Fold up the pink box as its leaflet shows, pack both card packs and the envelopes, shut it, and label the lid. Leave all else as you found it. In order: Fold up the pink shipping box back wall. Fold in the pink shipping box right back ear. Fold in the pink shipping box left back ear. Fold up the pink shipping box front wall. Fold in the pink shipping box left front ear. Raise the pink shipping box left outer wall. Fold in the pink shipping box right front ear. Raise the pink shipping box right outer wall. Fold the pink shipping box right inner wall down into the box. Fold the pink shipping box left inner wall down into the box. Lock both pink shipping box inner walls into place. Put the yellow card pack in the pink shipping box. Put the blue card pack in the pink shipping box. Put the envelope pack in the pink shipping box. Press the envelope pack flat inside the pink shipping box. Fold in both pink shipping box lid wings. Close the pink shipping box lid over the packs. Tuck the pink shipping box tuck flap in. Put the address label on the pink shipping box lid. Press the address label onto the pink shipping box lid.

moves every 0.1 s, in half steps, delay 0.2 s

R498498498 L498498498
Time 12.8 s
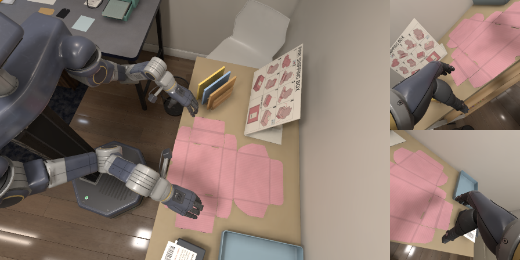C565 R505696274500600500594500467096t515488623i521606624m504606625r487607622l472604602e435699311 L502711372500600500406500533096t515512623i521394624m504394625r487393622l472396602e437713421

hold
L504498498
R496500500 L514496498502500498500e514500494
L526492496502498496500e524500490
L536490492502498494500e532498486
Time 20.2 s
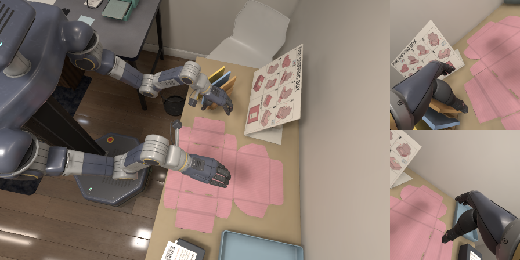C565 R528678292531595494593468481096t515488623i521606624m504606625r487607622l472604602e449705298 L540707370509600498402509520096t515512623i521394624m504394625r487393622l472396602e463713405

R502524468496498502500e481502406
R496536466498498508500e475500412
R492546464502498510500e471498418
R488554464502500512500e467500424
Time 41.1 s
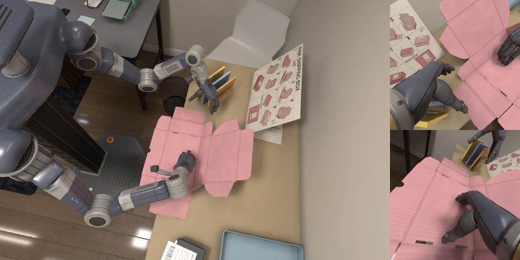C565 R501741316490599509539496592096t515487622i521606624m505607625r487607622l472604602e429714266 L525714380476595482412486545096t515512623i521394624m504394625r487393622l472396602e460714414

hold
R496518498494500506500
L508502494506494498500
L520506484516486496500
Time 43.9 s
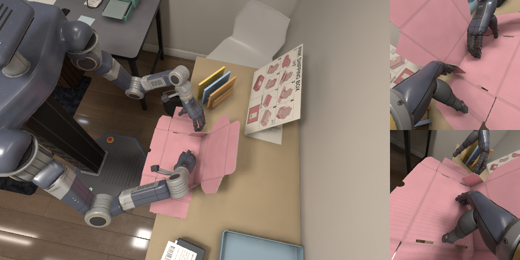C565 R502741316490599508539496592096t516489622i521606624m504607625r487607622l472604602e430714266 L510728361493600494427499569096t515512623i521396625m504394625r487393622l472396602e443726409

L499520446506468490500
L501522454504466492500
Rt500504501 L502518468502474494500i500496498
Rm499490503 L500508486i500494498
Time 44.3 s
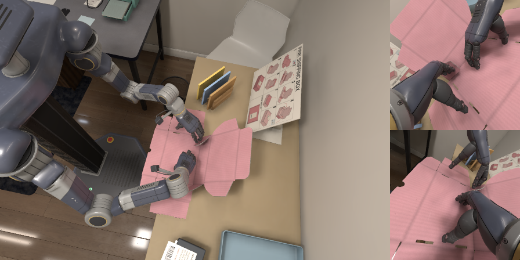C565 R502741316490599508539496592096t516489622i521606624m504607625r487607622l472604602e430714266 L510732349502600498414503550096t515512623i521398625m504394625r487393622l472396602e440728404

L496494514500504498500i500493498
L491478546498516498500i501494498
L491474568496522500500
L499482576494520500500i500499500
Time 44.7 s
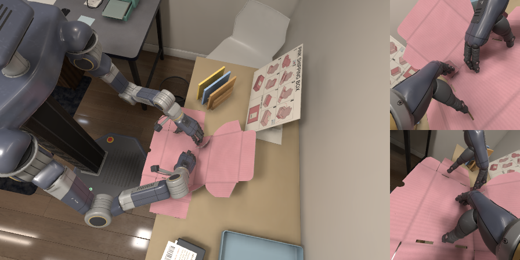C565 R502741316490599509539496592096t516489623i521606624m504607625r487607622l472604602e430714266 L509731351504600497414505551096t515512623i521393624m504394625r487393622l472396602e437729405

Rt499503501 L507492578494514498500i500501500
L513500578494508498500i500502501
Rm499490502 L513502560494504500500
L506502528498502500500
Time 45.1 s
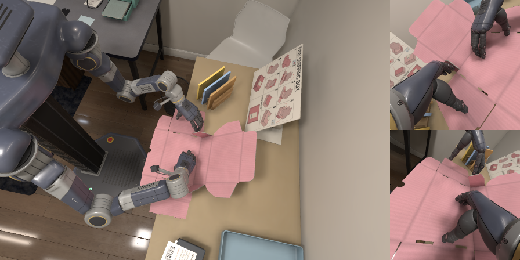C565 R502741316490599509539496592096t515489623i521606624m504607625r487607622l472604602e430714266 L510729368505600492420508560096t515512623i521393624m504394625r487393622l472396602e433730409

L502500506
Rm500490502
hold
hold
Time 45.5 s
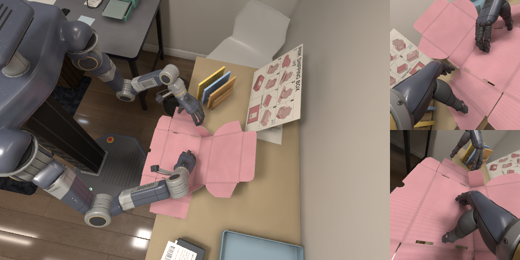C565 R502741316490599509539496592096t515489623i521606624m504606625r487607622l472604602e430714266 L511729372505599491421509560096t515512623i521394624m504394625r487393622l472396602e433730409

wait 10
Rm499491502
hold
hold
hold
hold
hold
hold
Rm500492502
hold
hold
hold
hold
hold
hold
hold
hold
hold
R496520498
R500520498 L504500498 B498500500
R504520496 L510500498 B495500500
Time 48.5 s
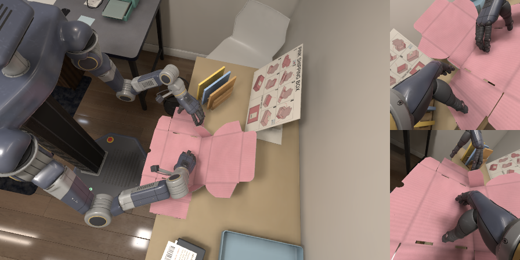C565 R502741316490599509539496592096t515489623i521606624m504606625r487607622l472604602e430714266 L511729372505600491421509560096t515512623i521394624m504394625r487393622l472396602e433730409

R510520494t499503500m498493501 L514500496 B492500500
R514520494 L518500496 B490500500
R518520494m498493502 L524500496 B488500500
R522520492 L526500494 B487500500
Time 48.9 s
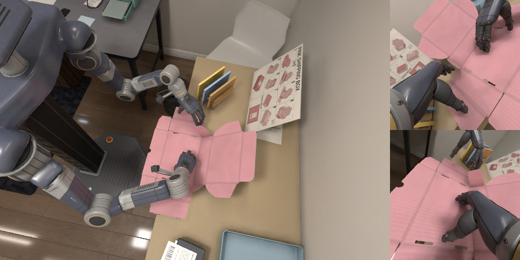C565 R502741316489599509539496592096t516489623i521606624m504606625r487607622l472604602e429712267 L511729372505600491421509560096t515512623i521394624m504394625r487393622l472396602e432729410

R524520492 L528500494 B486500500
R526520492t499503501 L530500494 B486500500
R524520492 L528500494 B486500500
R522520492 L526500494 B487500500
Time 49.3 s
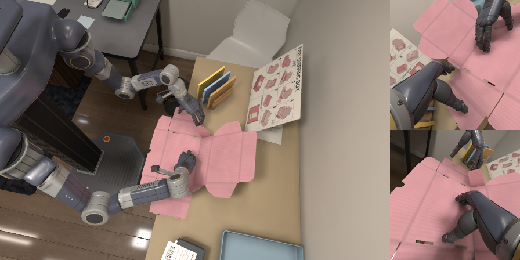C565 R502741316489599509539496592096t516489622i521606624m504606625r487607622l472604602e428709269 L511729372504600491421509560096t515512623i521394624m504394625r487393622l472396602e432727412

R520520492 L524500496 B488500500
R516520494 L520500496 B490500500
R512520494 L514500496 B492500500
R506520496 L508500498 B495500500
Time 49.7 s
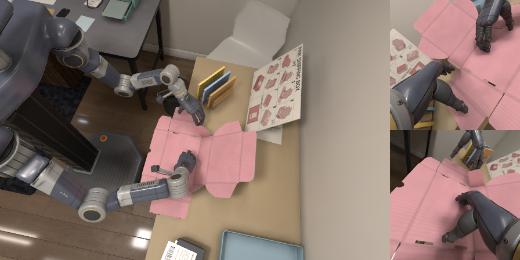C565 R502741316489599509539496592096t515489623i521606624m504606625r487607622l472604602e427706271 L511729372504600491421509560096t515512623i521394624m504394625r487393622l472396602e431725413

R500520496 L504500500
Rm499494503
hold
hold
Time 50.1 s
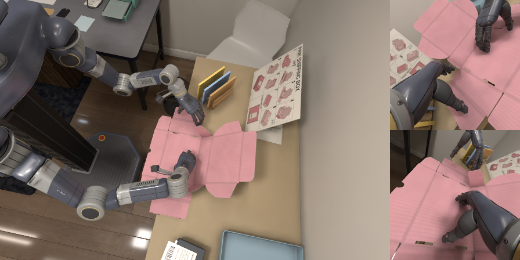C565 R502741316490599509539496592096t515489623i521606624m504606625r487607622l472604602e426705272 L511729372505600491421509560096t515512623i521394624m504394625r487393622l472396602e430724414

L500500500
R496520498
Rm498495501
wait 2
R500500500500500500500t498503500
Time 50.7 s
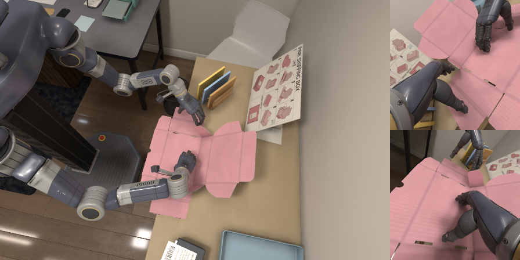C565 R502741316490599509539496592096t516490623i521606624m505605626r487607622l472604602e426705272 L511729372505600491421509560096t515512623i521394624m504394625r487393622l472396602e430724414

Rm497496501
hold
Rm500503499
Rm501504499
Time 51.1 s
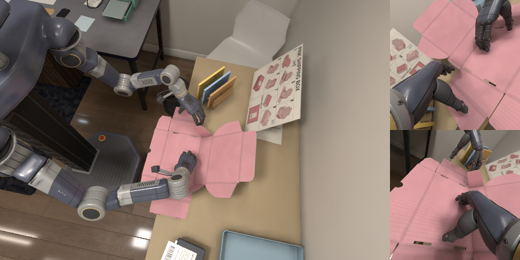C565 R502740317490599510539495592096t515491623i521606624m503602626r487607622l472604602e426705272 L512729372505600491421509560096t515512623i521394624m504394625r487393622l472396602e430725414

Rt500502501m501504499
hold
Rt501502501m501501500
Rt501501500
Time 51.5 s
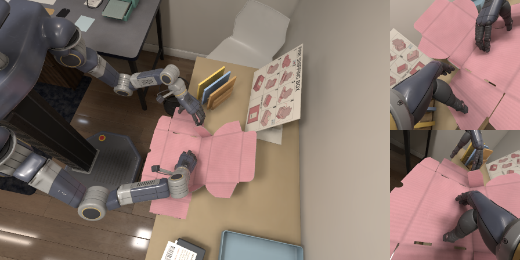C565 R502740317490599509539496592096t514492623i521606624m503606625r487607622l472604602e427705272 L512729372505600491421509560096t515512623i521394624m504394625r487393622l472396602e430725414

Rt501500500
R496510500
R496518500498502502500t502500500
R494526498496502504500
R492530498
R492532498
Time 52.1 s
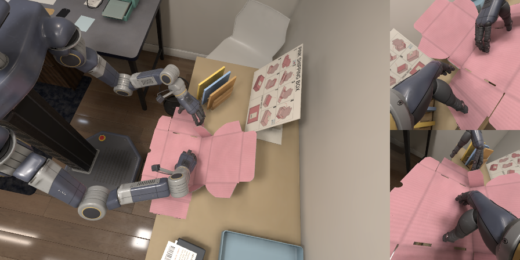C565 R502741317490599508539497592096t514491623i521606624m505607625r487607622l472604602e427705272 L511729372505600491421509560096t515512623i521394624m504394625r487393622l472396602e430724414

Rt503501500m499499501
R492532498498500506500
Rt504502501
Rm498499502
hold
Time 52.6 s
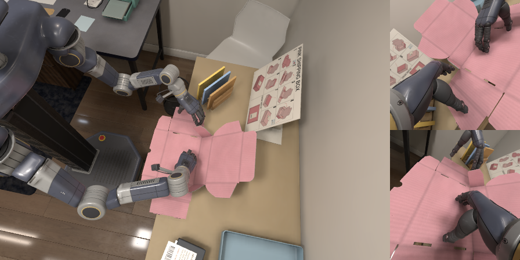C565 R502741317490599507539497592096t514490623i521606624m505607624r487607622l472604602e427704272 L511729372505600491421509560096t515512623i521394624m504394625r487393622l472396602e430724414

hold
Rm498499502
Rt504501500
hold
Rt505501500m497499502
hold
Rt505502501
R492532498m497499502
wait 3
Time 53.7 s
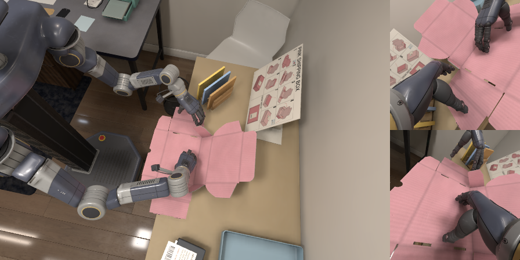C565 R502741317491599508539496592096t515490623i521606624m504606625r487607622l472604602e427705272 L511729372505600491421509560096t515512623i521394624m504394625r487393622l472396602e430724414

Rt506501500
hold
hold
Rt506502501
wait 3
Rt506501500
hold
Rm497500501
Rt507502501
Rm496500501
hold
hold
Rt507501500
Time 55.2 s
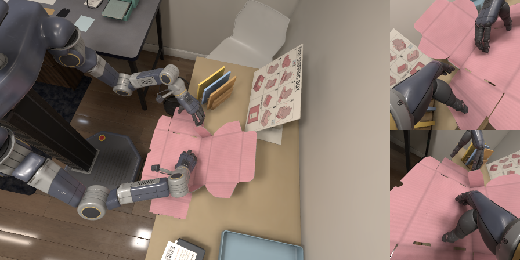C565 R502741317491599508538496592096t516490623i521606624m504606625r487607622l472604602e427705272 L511729372505600491421509560096t515512623i521394624m504394625r487393622l472396602e430724414

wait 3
Rt505502501
Rt504502501
Rt503502501
hold
Rt502501500
hold
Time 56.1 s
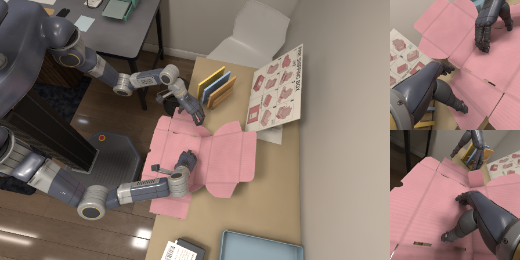C565 R502741317490599508538496592096t518490623i521606624m504606625r487607622l472604602e427705272 L511729372505600491421509560096t515512623i521394624m504394625r487393622l472396602e430724414

Rt501501500
Rm498500501
Le498504484
Rt500502500 Le498504474
Rm498500502 L500494504498504500500
Rt500502501 L502472518490512500500
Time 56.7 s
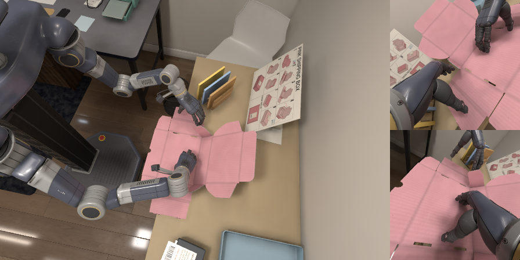C565 R502741317490599508539496592096t517490623i521606624m504607625r487607622l472604602e427705272 L511729372505599491421509560096t515512623i521394624m504394625r487393622l472396602e430725411

Rt499502501 L494458524480516502500
L460474513472508502500
L424496497468498502500
Rt498502500 L408508487468492502500
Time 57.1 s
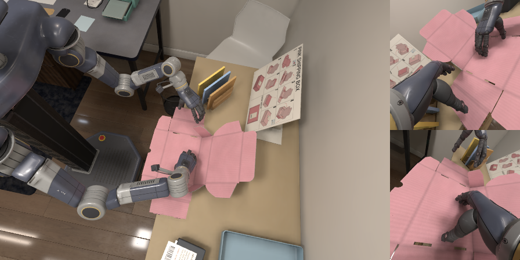C565 R502741317490599508539496592096t518490623i521606624m504606626r487607622l472604602e427705272 L508723374503597477426517565096t515512623i521394624m504394625r487393622l472396602e429725412

Rt498502500 L406512483470492502500
Rt498502500 L406514483470492504500
Rt497502500 L406514483468490504500
L406514483468490504500
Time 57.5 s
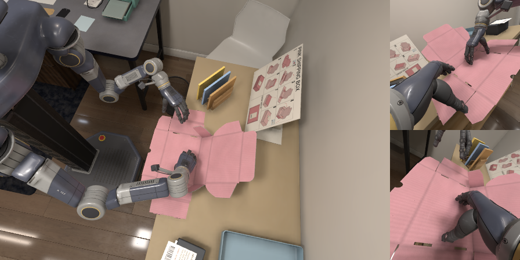C565 R502741317490599508539496592096t517490623i521606624m504607626r487607622l472604602e427705272 L487724371504589455422531554096t515512623i521394624m504394625r487393622l472396602e405733406

Rm498499501 L408516481470492502500
L412526475470492502500e357466458
Rt497502500 L420536465468492502500
L427546453468494500500e374442480
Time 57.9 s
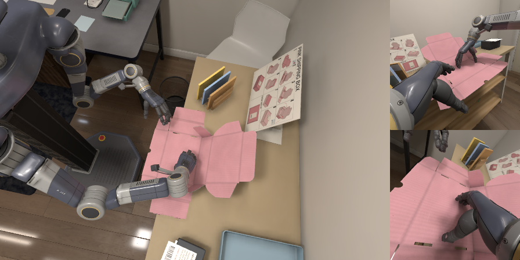C565 R502741317490599508539496592096t516490623i521606624m504607625r487607622l472604602e427705272 L466727365507576436418541540096t515512623i521394624m504394625r487393622l472396602e373729397

Rt497502500 L435552449470494498500e392440507
L437556449470494498500e412442521
L441560453472496498500e440454521
Rt496502500m499498501 L457572459478496498500e474476506
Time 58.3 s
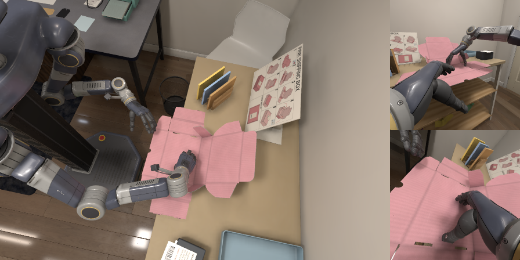C565 R502741317490599508540496592096t516491622i521606624m503607625r487607622l472604602e427705272 L451737354512559420417550524096t515512623i521394624m504394625r487393622l472396602e349716396

L480584468484498500500
Rm499497501 L502592482492498500500
L514582494
Rm500497502 L512546500
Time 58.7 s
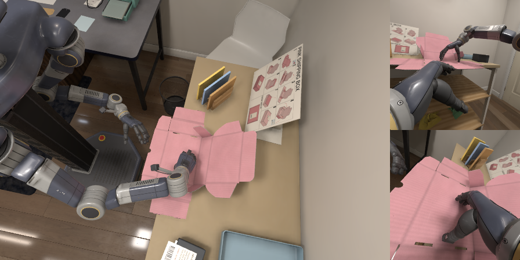C565 R502741317490599508540497592096t516491622i521606624m503607625r487607622l472604602e427705272 L445754347514548414417553516096t515512623i521394624m504394625r487393622l472396602e348715396

L506514500
hold
hold
Rm500496502
hold
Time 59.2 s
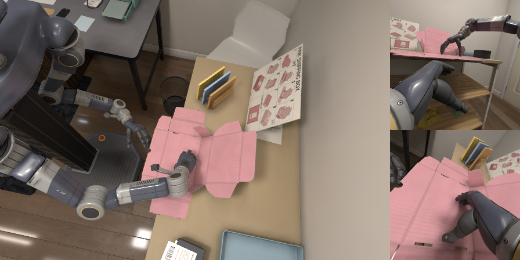C565 R502741317490599508540497592096t516490622i521606624m504607625r487607622l472604602e427705272 L447760347514549414417553516096t515512623i521394624m504394625r487393622l472396602e351718395

hold
Rt495502500 L504502500
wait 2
Rm500496503
hold
Rm499495503
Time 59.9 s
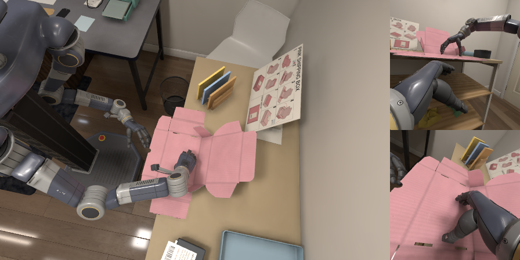C565 R502741317490599508540496592096t516490622i521606624m504607625r487607622l472604602e427705272 L447760347514549414417553516096t515512623i521394624m504394625r487393622l472396602e352718395

hold
L508500498
Rm500495502 L528500494
L548500491
Rt495502500 L552494491
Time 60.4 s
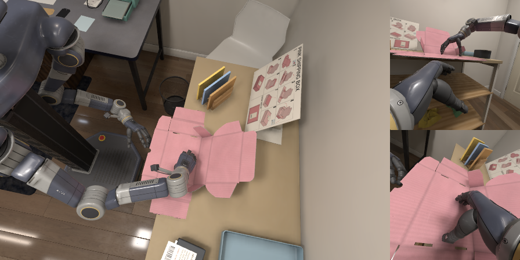C565 R502741317491599509540496592096t516490622i521606624m504607626r487607622l472604602e426705272 L448760346514549414417553516096t515512623i521394624m504394625r487393622l472396602e353719396

L544480491502500500500
Rt494503500 L522452496510498498500
Rm500495501 L506428498518494496500
L512418498522492496500
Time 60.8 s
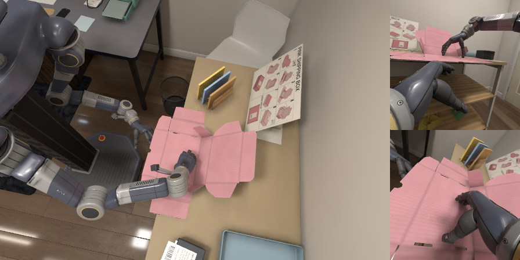C565 R502741317491599509540496592096t516490622i521606624m504607626r487607622l472604602e426705272 L458757345514550415417553517096t515512623i521394624m504394625r487393622l472396602e357722397

Rm499495501 L528418496526492494500m502496499
L544432493532492492500m503495499
Rt494503500 L558450491532494494500m502495499
L574476493532496494500m502493499
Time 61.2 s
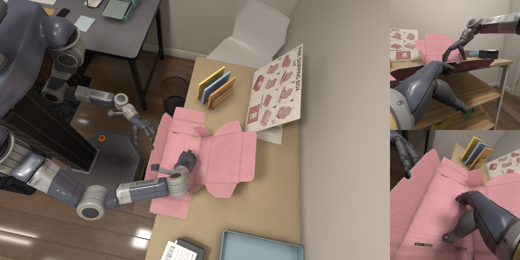C565 R502741317490599508540497592096t516490622i521606624m504607625r487607622l472604602e427705272 L461741344520564426417552522096t515512623i521394624m503398626r487393622l472396602e356721401

L576498493530498492500r500495499
Rm501494503 L552506497518498494500m499501500r499490498
Rm502494503 L514506502r498488497
Rm502493503 L470508506500500494500m499502500r497490497
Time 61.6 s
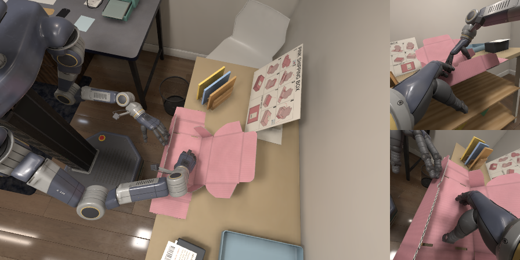C565 R502741317490599508540497592096t515490622i521606624m503607624r487607622l472604602e427705272 L475736343526577442419550531096t515512623i521394624m505391625r489401623l472396602e369728401

L438510511498500488500r497492497
L428524513494500486500
L438536513494502488500r498499500e430456537
L466530510r499501501
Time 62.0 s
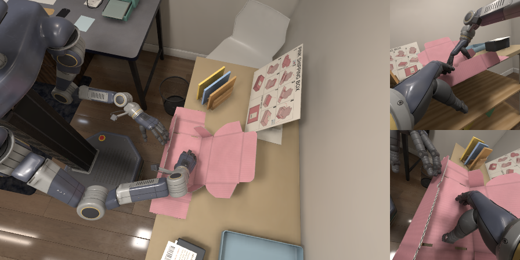C565 R502741317491599508541496591096t516490622i521606624m504607625r487607622l472604602e426705272 L467737345532574441423556530096t515512623i521394624m504393625r487388620l472396602e355721404

L490514504r501505502
L500504500
Lr501504501
Rt493503500m502492502
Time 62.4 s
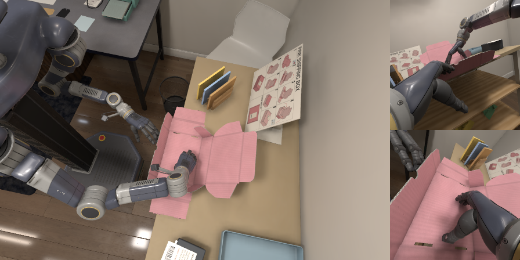C565 R502741317491599508541496591096t516490622i521606624m504607625r487607622l472604602e426705272 L460741346535572440426560529096t515512623i521394624m504393625r487391621l472396602e351718407

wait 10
Rm502492503
hold
Rt492503500
hold
Rm501491502
hold
hold
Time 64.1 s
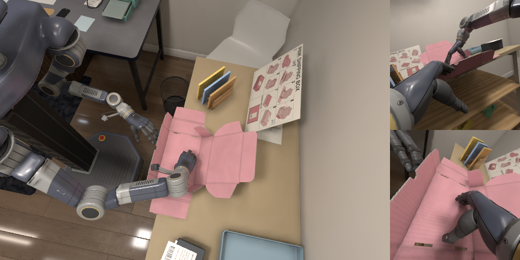C565 R502741317491599509541496591096t514490622i521606624m504606625r487607622l472604602e426705272 L460741346534572440425560529096t515512623i521394624m504393625r487393622l472396602e351718407

hold
Rt495503500
hold
Rt498502500
Rt499502501
Rt500502501m501493502
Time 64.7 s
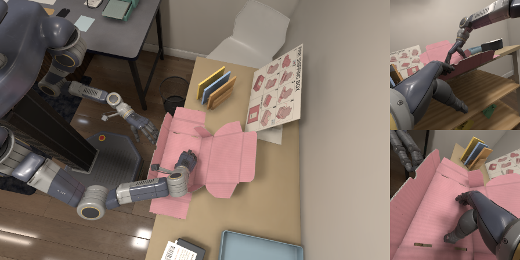C565 R502741317491599508540496592096t511491622i521606624m504606625r487607622l472604602e427705272 L460741346534572440425560529096t515512623i521394624m504393625r487393622l472396602e351718407

Rt501502501
Rt502502501
hold
Rt503501500
Rt504501501
hold
Rt505502501m501494502
Rt505501500
Rt505501500
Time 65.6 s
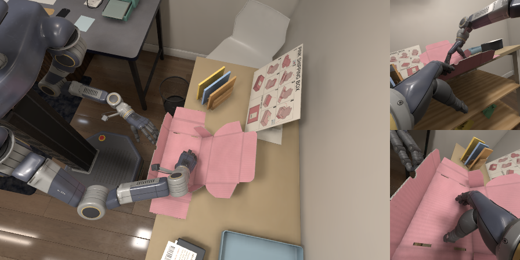C565 R503741317491599508540496592096t512491623i521606624m505606625r487607622l472604602e427705272 L460741346534572440425560529096t515512623i521394624m504393625r487393622l472396602e351718407

Rt506500500
Rt506501501m500494502
Rt507501501
hold
Rt508501501m499495502
Rt508500500
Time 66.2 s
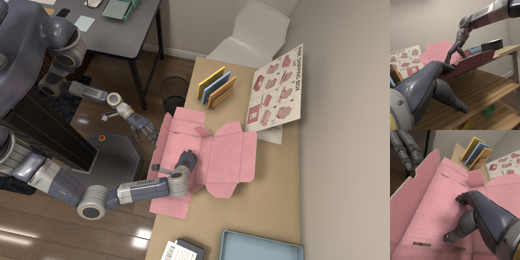C565 R503741317491599508539497592096t513491623i521606624m505606625r487607622l472604602e427704272 L460741346534572440425560529096t515512623i521394624m504393625r487393622l472396602e351718407

hold
Rt508500500
hold
hold
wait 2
